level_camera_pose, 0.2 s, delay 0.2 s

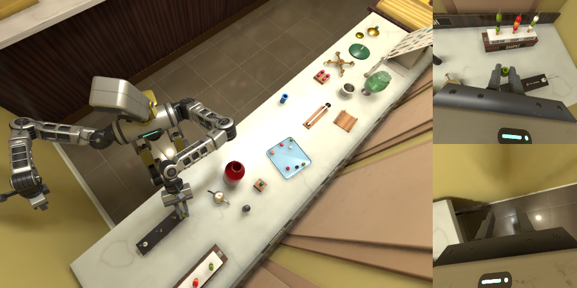R -726 935 95, -30 91 -27, -67 0 74, 45. L -100 864 45, 23 66 -72, -95 -1 -32, 17. Base. Camera 1905, 3 92 38, 100 -4 0
R318734274470591473433500574045 L475716261523566428405499468017 B500500500

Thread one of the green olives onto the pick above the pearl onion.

L451723250516562424402500479015
